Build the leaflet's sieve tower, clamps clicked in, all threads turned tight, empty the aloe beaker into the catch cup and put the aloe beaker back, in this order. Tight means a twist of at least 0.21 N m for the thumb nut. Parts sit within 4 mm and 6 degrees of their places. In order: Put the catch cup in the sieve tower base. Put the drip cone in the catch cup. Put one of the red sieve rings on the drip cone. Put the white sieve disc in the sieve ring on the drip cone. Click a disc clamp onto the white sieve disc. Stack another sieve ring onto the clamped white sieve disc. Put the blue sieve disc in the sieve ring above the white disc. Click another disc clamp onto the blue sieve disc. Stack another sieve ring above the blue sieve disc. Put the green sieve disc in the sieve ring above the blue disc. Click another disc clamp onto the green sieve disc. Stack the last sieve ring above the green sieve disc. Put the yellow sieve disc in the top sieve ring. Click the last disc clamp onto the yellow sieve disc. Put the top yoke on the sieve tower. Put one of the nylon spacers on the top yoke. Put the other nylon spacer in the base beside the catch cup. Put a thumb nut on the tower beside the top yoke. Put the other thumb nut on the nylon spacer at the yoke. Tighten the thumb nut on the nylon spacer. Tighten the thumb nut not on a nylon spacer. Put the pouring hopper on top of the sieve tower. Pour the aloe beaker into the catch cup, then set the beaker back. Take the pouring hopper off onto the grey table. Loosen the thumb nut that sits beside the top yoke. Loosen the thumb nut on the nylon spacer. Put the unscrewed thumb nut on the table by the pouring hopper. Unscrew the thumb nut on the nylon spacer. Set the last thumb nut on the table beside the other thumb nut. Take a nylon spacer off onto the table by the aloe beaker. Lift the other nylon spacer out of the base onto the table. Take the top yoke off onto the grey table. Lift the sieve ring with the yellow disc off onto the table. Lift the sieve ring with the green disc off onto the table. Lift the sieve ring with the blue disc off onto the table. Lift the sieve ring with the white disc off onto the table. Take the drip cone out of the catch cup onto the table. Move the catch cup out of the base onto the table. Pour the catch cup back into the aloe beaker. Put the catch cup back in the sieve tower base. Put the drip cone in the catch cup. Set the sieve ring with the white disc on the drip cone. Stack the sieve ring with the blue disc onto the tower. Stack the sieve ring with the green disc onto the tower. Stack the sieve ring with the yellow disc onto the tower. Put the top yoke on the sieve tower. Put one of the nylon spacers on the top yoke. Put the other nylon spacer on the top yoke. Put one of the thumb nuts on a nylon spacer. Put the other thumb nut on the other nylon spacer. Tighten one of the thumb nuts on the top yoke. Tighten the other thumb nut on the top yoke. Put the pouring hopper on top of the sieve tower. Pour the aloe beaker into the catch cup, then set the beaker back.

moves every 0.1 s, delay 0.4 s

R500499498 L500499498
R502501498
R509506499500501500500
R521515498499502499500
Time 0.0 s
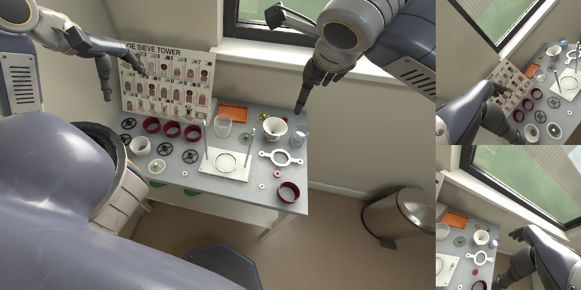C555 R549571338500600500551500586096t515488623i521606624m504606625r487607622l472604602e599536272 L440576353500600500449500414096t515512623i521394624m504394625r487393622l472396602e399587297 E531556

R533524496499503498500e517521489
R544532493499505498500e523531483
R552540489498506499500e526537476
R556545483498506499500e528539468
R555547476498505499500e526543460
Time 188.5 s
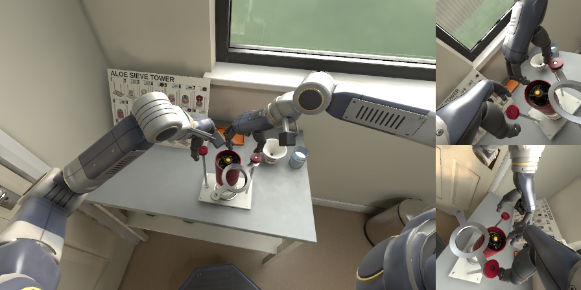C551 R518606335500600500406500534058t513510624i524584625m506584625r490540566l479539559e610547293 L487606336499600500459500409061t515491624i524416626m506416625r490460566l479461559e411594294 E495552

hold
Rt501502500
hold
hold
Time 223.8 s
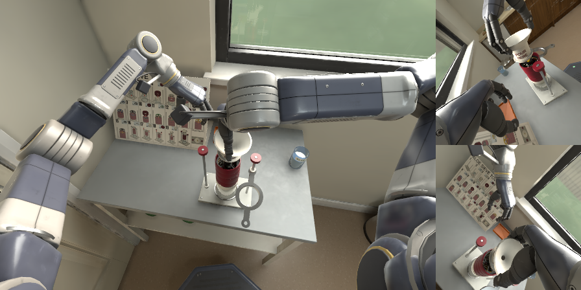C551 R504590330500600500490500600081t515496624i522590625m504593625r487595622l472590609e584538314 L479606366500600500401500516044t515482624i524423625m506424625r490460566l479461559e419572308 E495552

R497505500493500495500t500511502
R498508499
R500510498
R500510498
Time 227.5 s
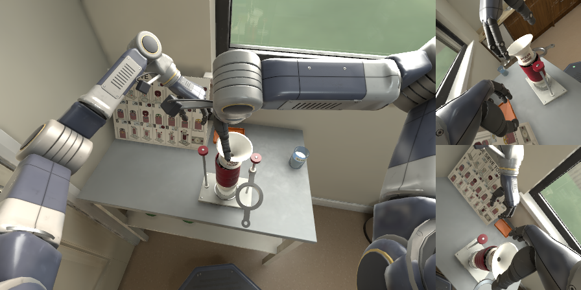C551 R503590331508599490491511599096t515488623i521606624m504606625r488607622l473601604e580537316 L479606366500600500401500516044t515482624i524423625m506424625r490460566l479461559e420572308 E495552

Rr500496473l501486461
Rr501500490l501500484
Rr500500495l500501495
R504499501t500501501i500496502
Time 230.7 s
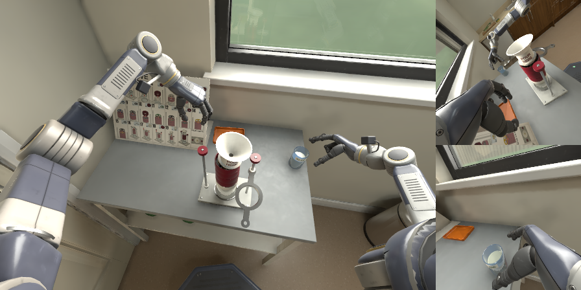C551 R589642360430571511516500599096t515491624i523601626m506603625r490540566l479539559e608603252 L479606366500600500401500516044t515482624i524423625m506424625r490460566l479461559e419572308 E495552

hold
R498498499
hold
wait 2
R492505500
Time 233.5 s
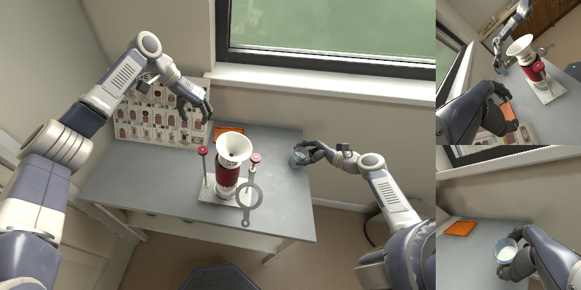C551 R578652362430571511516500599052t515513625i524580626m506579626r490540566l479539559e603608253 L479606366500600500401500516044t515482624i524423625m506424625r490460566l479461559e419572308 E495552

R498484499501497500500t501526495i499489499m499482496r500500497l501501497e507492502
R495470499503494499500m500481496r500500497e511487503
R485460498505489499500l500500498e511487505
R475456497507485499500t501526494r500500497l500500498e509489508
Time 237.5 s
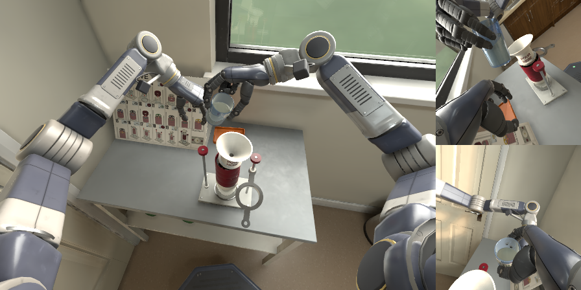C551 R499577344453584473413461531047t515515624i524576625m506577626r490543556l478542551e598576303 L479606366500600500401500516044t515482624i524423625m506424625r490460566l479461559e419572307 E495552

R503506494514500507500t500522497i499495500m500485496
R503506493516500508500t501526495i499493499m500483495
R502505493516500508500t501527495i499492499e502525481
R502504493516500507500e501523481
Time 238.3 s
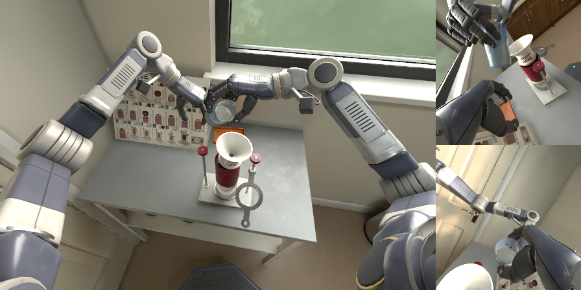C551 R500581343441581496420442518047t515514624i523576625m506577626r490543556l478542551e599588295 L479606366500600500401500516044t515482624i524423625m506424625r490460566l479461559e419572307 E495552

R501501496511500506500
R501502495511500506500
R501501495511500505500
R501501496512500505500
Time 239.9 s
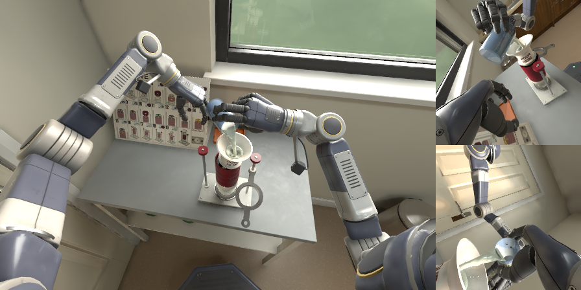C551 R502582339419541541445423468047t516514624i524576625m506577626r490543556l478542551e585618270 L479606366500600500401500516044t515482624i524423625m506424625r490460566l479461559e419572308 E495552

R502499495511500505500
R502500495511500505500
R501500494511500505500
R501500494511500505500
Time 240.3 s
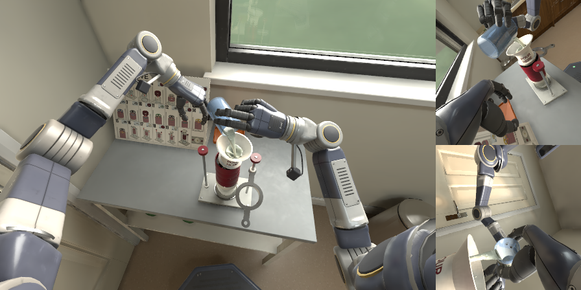C551 R503581337416526547452425455047t516514624i524575625m505577626r490543556l478542551e579623265 L479606366500600500401500516044t515482624i524423625m506424625r490460566l479461559e420572308 E495552

R501500495509500504500e497501497
hold
hold
R500499499
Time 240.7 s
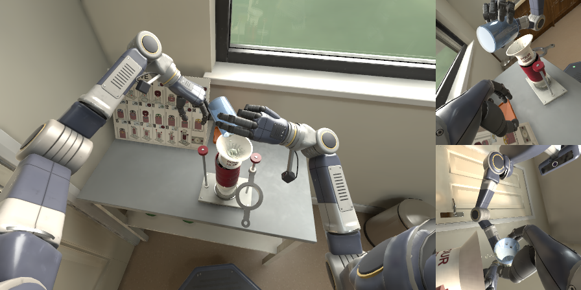C551 R504580336414511550457430443047t516514624i524575625m506577626r490543556l478542551e573625262 L479606366500600500401500516044t515482624i524423625m506424625r490460566l479461559e420572308 E495552

hold
hold
hold
hold
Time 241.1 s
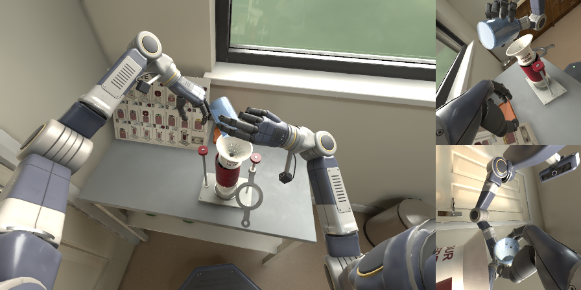C551 R504580335414506551459432439047t516514624i524575625m505577626r490543556l478542551e572626260 L479606366500600500401500516044t515482624i524423625m506424625r490460566l479461559e420572308 E495552

hold
hold
hold
hold
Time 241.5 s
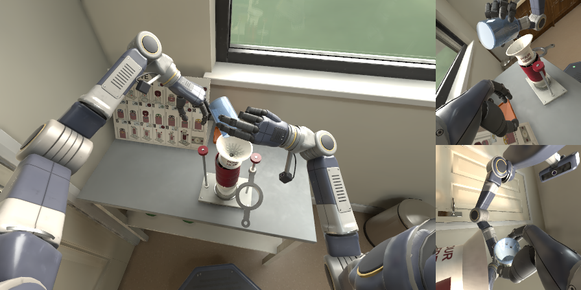C551 R504580335414506551459432439047t516514624i524575625m506577626r490543556l478542551e573626261 L479606366500600500401500516044t515482624i524423625m506424625r490460566l479461559e420572308 E495552

R499499501493500497500
R497499504486500494500
R497499506484500492500
R497500506484500492500
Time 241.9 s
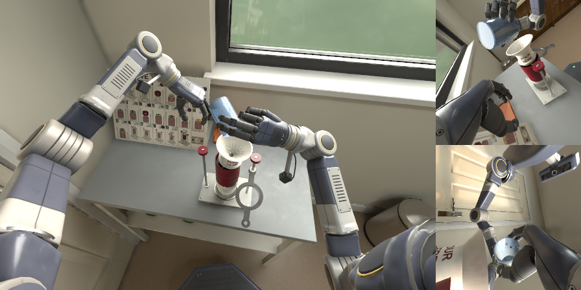C551 R504580335414506551459432439047t516514624i524575625m505577626r490543556l478542551e573626261 L479606366500600500401500516044t515482624i524423625m506424625r490460566l479461559e420572308 E495552

R497500505484500492500
R496500505484500492500e521486516
R496500505484500492500e522484517
R497500504483500492500e521483518
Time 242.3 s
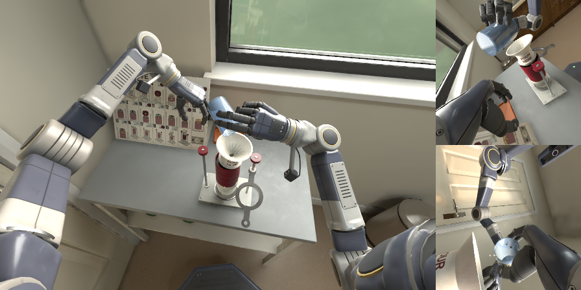C551 R503581337416524548452426453047t516514624i524575625m505577626r490543556l478542551e576624263 L479606366500600500401500516044t515482624i524423625m506424625r490460566l479461559e420572308 E495552

R498499504483500492500e519481519
R497498504484500492500e518479520
R497497504484500493500e517478521
R498497503485501493500
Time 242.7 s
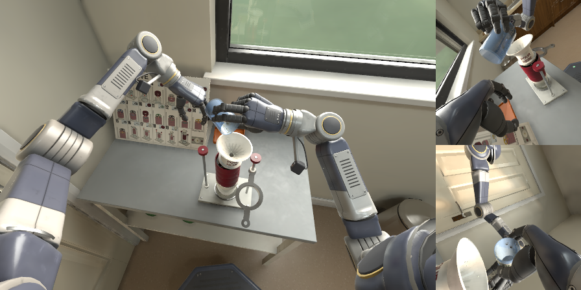C551 R502582340420545539443423472047t516514624i524575625m505577626r490543556l478542551e585618270 L479606366500600500401500516044t515482624i524423625m506424625r490460566l479461559e419572308 E495552

R504496503489502496500
R512494503492504500500
R523491506492507502500
R532488509490510502500e513492490
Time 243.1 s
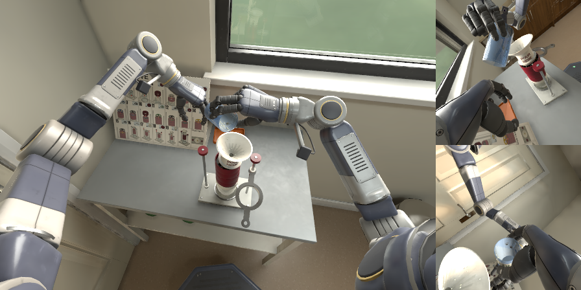C551 R501582341426563525434426491047t516514624i524575625m505577626r490543556l478542551e593609279 L479606366500600500401500516044t515482624i524423625m506424625r490460566l479461559e419572308 E495552

R538489510488511503500e516490488
R540493511487512503500
R539502510486512503500
R538512509486512503500
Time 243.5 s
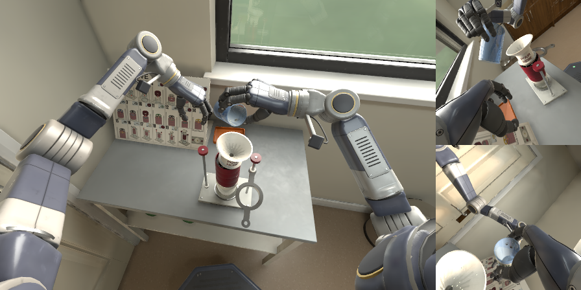C551 R508580344429567522433426507047t516514624i524575625m505577626r490543556l478542551e597605279 L479606366500600500401500516044t515482624i524423625m506424625r490460566l479461559e420572308 E495552

R535522507486512502500e503505478
R531527506487512502500e502506478
R529530505487512503500e499508478
R527533504486512503500
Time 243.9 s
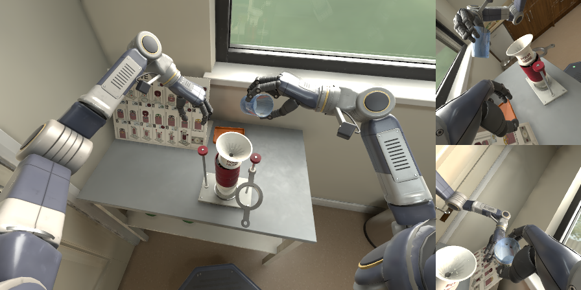C551 R525579349430568521440428534047t516514624i524575625m505577626r490543556l478542551e603603273 L479606366500600500401500516044t515482624i524423625m506424625r490460566l479461559e419572308 E495552

R525534504486512502500
R525534504487512502500
R526533504487512502500e498503486
R526533504486512502500t499523496i498494499m501484495
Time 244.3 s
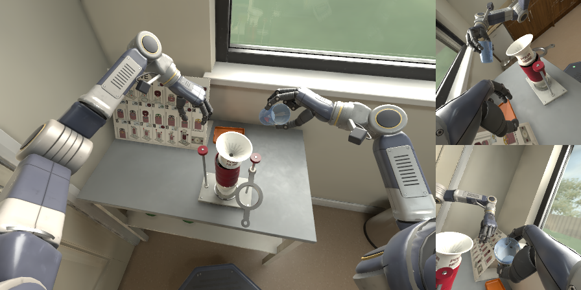C551 R539591352430569519452435559047t516514624i524575625m505577626r490543556l478542551e603606262 L479606366500600500401500516044t515482624i524423625m506424625r490460566l479461559e419572308 E495552

R526533505486512502500
R526533505486512502500
R527532506487512502500t500524495
R527532507487512502500e503497499
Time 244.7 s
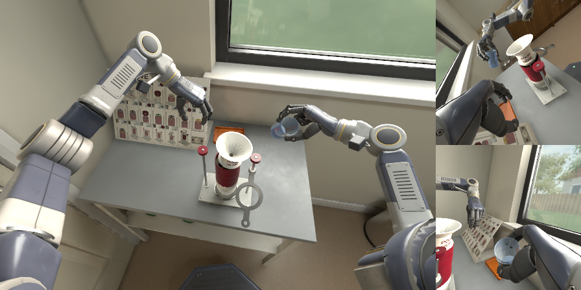C551 R551607355431570517467448578047t516514624i524575625m506577626r490543556l478542551e601610254 L479606366500600500401500516044t515482624i524423625m506424625r490460566l479461559e419572308 E495552

R526532507486512503500t500526495i499493499e505495501
R526533506486512503500e504496502
R524535505487512502500e503498504
R521535505487512502500e502498505
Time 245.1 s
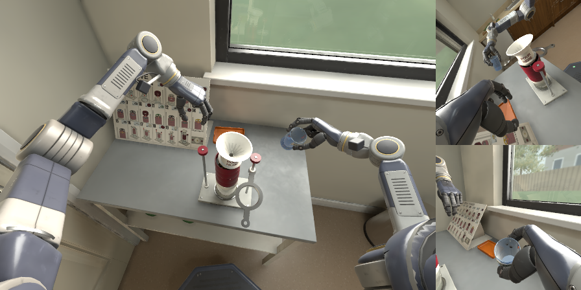C551 R563621358431571515484465592047t515514624i523576625m507577626r490543556l478542551e600611251 L479606366500600500401500516044t515482624i524423625m506424625r490460566l479461559e419572308 E495552

R515536504487512502500e500499506
R509535502488510502500t501525495e499501506
R505530500492507501500e497503505
R501522500
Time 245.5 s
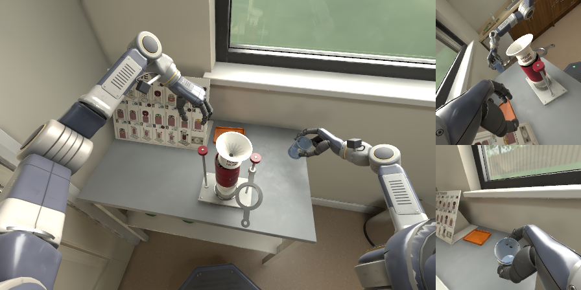C551 R574637361431571513503485599047t514514624i523576625m507577626r490543556l478542551e601610251 L479606366500600500401500516044t515482624i524423625m506424625r490460566l479461559e419572308 E495552

R499511499
hold
hold
Rt501527495m499483495
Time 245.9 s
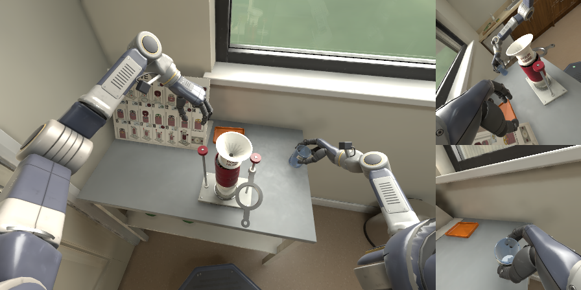C551 R578651362430571511516500599047t515514624i523576625m507577626r490543556l478542551e601610253 L479606366500600500401500516044t515482624i524423625m506424625r490460566l479461559e419572308 E495552

Rt500520497i499494499m499487497
Rt500507499i500498500m500495499
R500499499t500499500i500501500m500501500
R500498499t500498500i500502500m501502500
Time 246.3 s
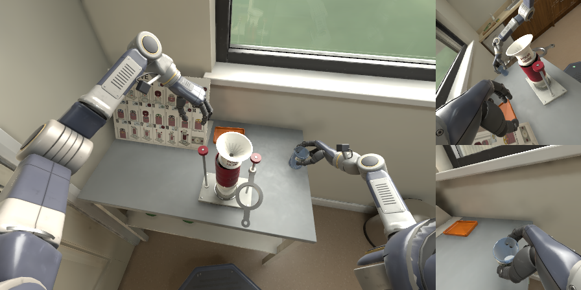C551 R578653362430571511516499599047t516514624i523576625m507577625r490543556l478542551e600611253 L479606366500600500401500516044t515482624i524423625m506424625r490460566l479461559e420572308 E495552

R502496498t499497500i500504500m500503500
R509489497t499496500i500504500m500504500
R517480496t499489500i500512500m500512500r500498504l501498503
R521473495t500483500i500519500m500519500r500499503l500499503
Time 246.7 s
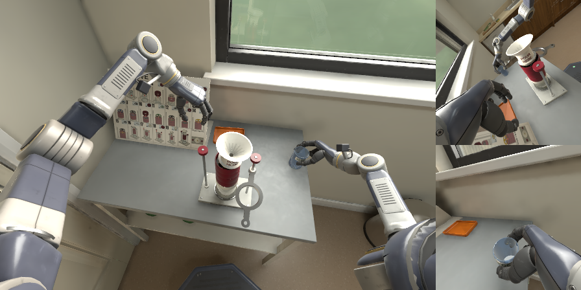C551 R578653362430571511516499599050t516512625i523577625m507578625r490543556l478542551e600611253 L479606366500600500401500516044t515482624i524423625m506424625r490460566l479461559e419572308 E495552

R522469495t500483499i500520500m500519500r500498507l500499504e516484499
R518464496r500500504l500499502
R512462497r500499503l501497504
R507468497t500499500r500500502l501498503
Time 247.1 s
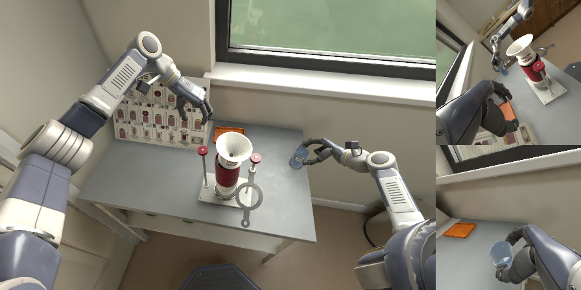C551 R583647361430571511516500599066t515505625i523585625m507587626r490542558l478541552e602609253 L479606366500600500401500516044t515482624i524423625m506424625r490460566l479461559e419572308 E495552

R503477498r500500502l501499503
R501487499m499500500r500500502
R500495499500500500500r500500502
Rl500501501
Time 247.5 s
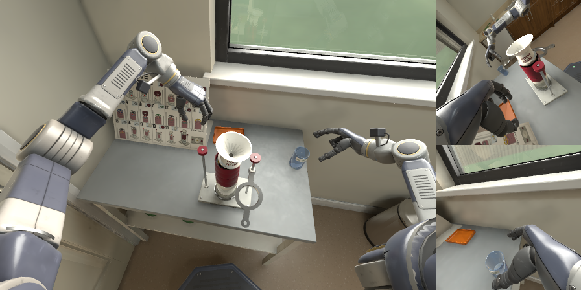C551 R591632360431571511516499599096t515491624i523602625m507602625r490541563l478539556e608603252 L479606366500600500401500516044t515482624i524423625m506424625r490460566l479461559e419572308 E495552

Rr500499501
hold
Lt500503500i500496501m500498500r500500501
Lt500512501i499486502m500491501r500502512l501501504
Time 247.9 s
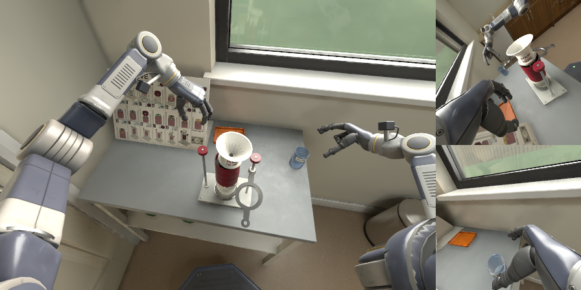C551 R591628360430571511516500599096t515491624i523602625m506602625r490541565l479538559e610601252 L479606366500600500401500516044t515482624i524423625m506424625r490460566l479461559e419572308 E495552

Lt500522501i498478501m499480502r499492537l501499526
Lt500526499i497479499m498475501r497458554l497476546
Lt500519497i498484497m498479499r498435542l491442540
Lr499448520l492441520
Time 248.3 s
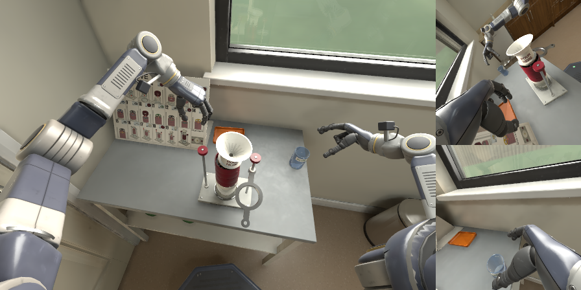C551 R591628360430571511516500599096t515491624i523602625m506602625r490540566l478539559e610601252 L479606366500600500401500516047t515484624i524421626m506423625r490460567l479461559e419572308 E495552

Lr500474501l497459499
Lr500487498l500482493
hold
hold
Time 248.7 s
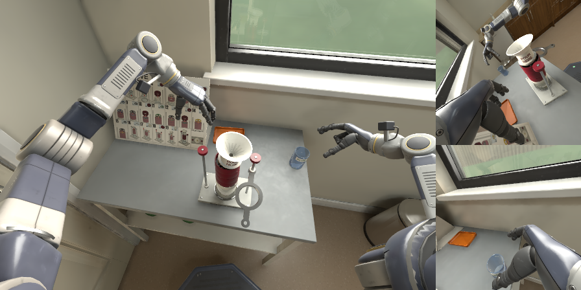C551 R591628360430571511516500599096t515491624i523602625m506602625r490540566l478539559e609601252 L479606366500600500401500516096t515510624i521397625m504396626r488414624l473425609e419572308 E495552

hold
hold
hold
hold
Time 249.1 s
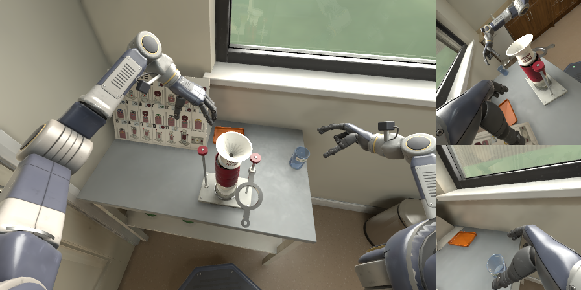C551 R591628360430571511516500599096t515491624i523602625m506602625r490540566l478539559e610601252 L479606366500600500401500516096t515512623i521396625m504394625r488394622l473399604e419572308 E495552

hold
hold
hold
hold
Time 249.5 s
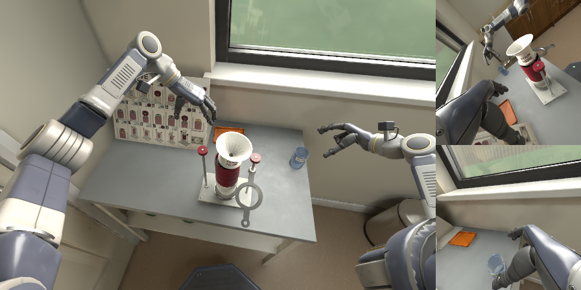C551 R591628360430571511516500599096t515491624i523602625m506602625r490540566l478539559e609601252 L479606366500600500401500516096t515512623i521396625m504394625r488393622l473398604e419572308 E495552

hold
hold
hold
hold
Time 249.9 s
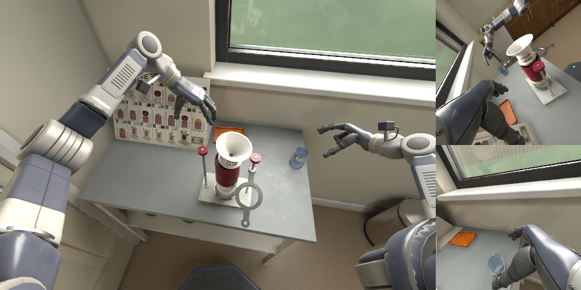C551 R591628360430571511516500599096t515491624i523602625m506602625r490540566l478539559e609601252 L479606366500600500401500516096t515512623i521396625m504394625r488393622l473398604e419572308 E495552

hold
hold
hold
L501497496501497500500
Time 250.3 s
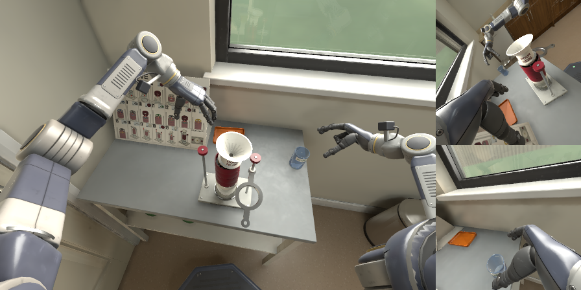C551 R591628360430571511516500599096t515491624i523602625m506602625r490540566l478539559e609601252 L479606366500600500401500516096t515512623i521396625m504394625r488393622l472398603e419572308 E495552

L505494492501493500500
L508490488501489501500
L511487484501486501500
L513486482502484501500
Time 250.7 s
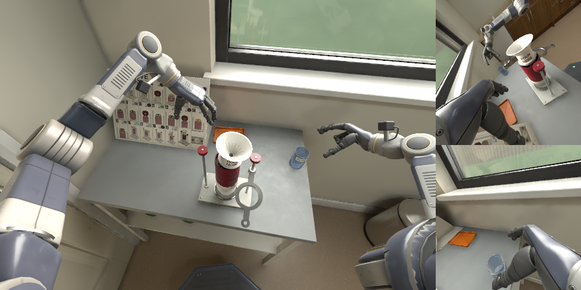C551 R591628360430571511516500599096t515491624i523602625m506602625r490540566l478539559e609601252 L479606366500600500401500516096t515512623i521396625m504394625r488393622l472398603e419572308 E495552

L513485482502483501500
L513485483501483500500e489497495
R499499499 L513485483501483500500e491493497
L512484483502483500500
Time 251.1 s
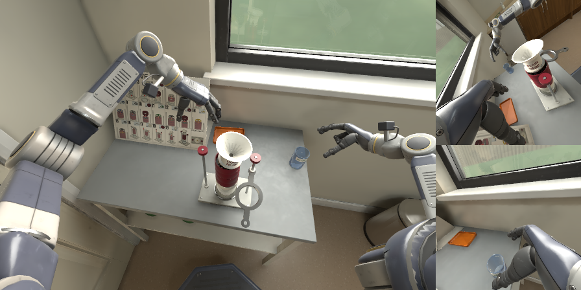C551 R591628360430571511516500599096t515491624i523602625m506602625r490540566l478539559e610601252 L483602361498600502400498498096t515512623i521396625m504394625r488393622l472397603e415574305 E495552

L512483484502483501500
L512483484501483501500
L512483484501483501500
L511483484501483500500
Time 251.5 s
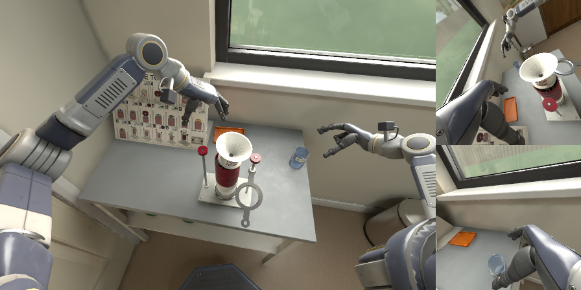C551 R591628360430571511516500599096t515491624i523602625m506602625r490540566l478539559e610601252 L489596354496600504404497472096t515512623i521396625m504394625r488393622l472397603e410573303 E495552

L512483484501483500500
L512485483501483501500e510479508
L514488482501484502500e513478509
L515493481501484501500e517483509
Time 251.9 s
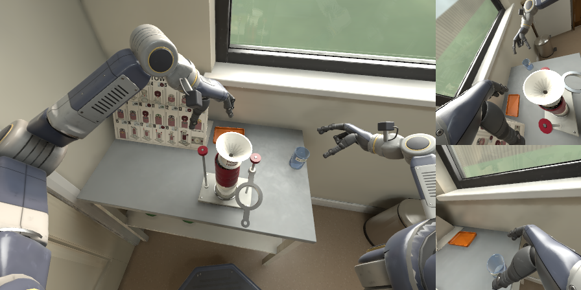C551 R591628360430571511516500599096t515491624i523602625m506602625r490540566l478539559e609601252 L495588348494600505414497449096t515512623i521396625m504394625r488393622l472397603e410569304 E495552

L516497480501483501500e519485509
L515503480501483501500
L515507481502483501500
L514510481502482501500
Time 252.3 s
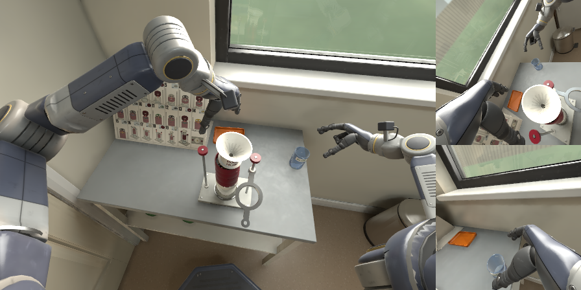C551 R591628360430571511516500599096t515491624i523602625m506602625r490540566l478539559e610601252 L501582341491599505430497429096t515512623i521396625m504394625r488393622l472397603e414560307 E495552

L513510482502483501500
L511508486501487500500
L507505490501492500500
L502503495500496500500
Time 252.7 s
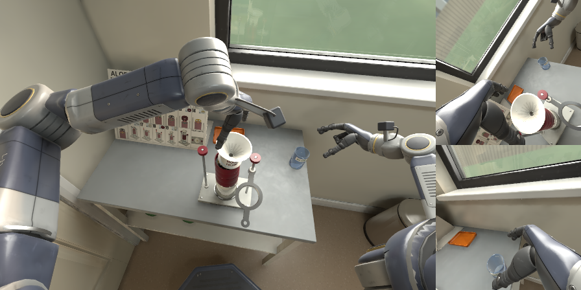C551 R591628360430571511516500599096t515491624i523602625m506602625r490540566l478539559e609601252 L508585333488599505451498413096t515512623i521396625m504394625r488393622l472397603e423555311 E495552

hold
hold
L499499498
hold
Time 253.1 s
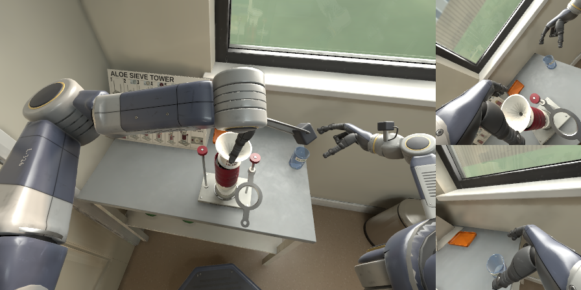C551 R591628360430571511516500599096t515491624i523602625m506602625r490540566l478539559e609601252 L512588328486599504466500406096t515512623i521396625m504394625r488393622l472397603e433554314 E495552

hold
L499499499
hold
hold
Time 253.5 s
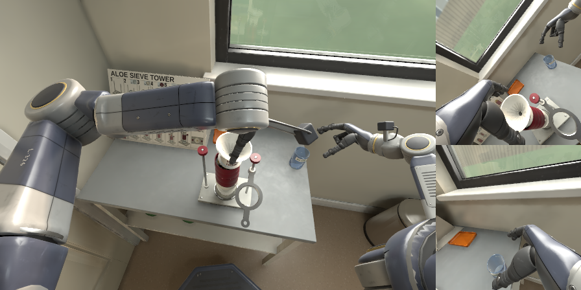C551 R591628360430571511516500599096t515491624i523602625m506602625r490540566l478539559e609601252 L512588328487599504467499406096t515512623i521396625m504394625r488393622l472397603e434554314 E495552

hold
hold
L499509502501500499500
L498519505
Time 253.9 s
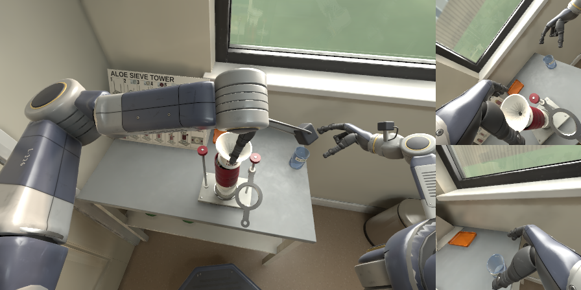C551 R591628360430571511516500599096t515491624i523602625m506602625r490540566l478539559e609601252 L512588328487599504466499406096t515512623i521396625m504394625r488393622l472397603e434554314 E495552

L496522504500500499500e493510498
Re502498501 L497519502500500499500e493508499
L498512500
hold
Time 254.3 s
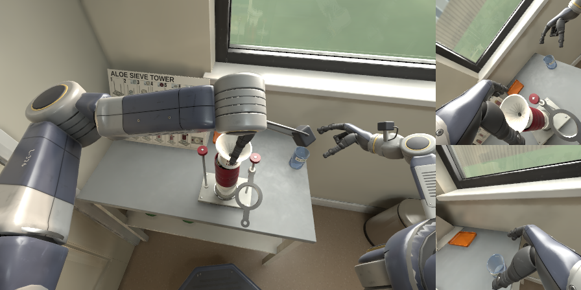C551 R591628360430571511516500599096t515491624i523602625m506602625r490540566l478539559e609601252 L512591329487599505466500406096t515512623i521396625m504394625r488393622l472397603e433555314 E495552

hold
L499499498
hold
hold
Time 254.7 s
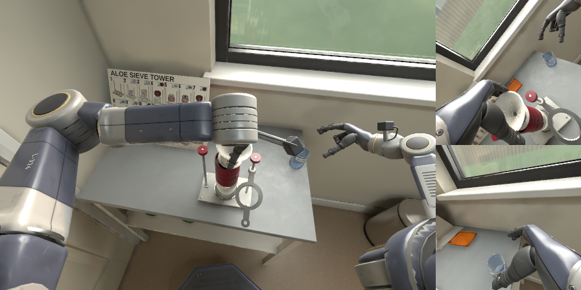C551 R591628360430571511516500599096t515491624i523602625m506602625r490540566l478539559e610600252 L511597330488599504466500406096t515512623i521396625m504394625r488393622l472397603e431559313 E495552

hold
L498499499
hold
hold
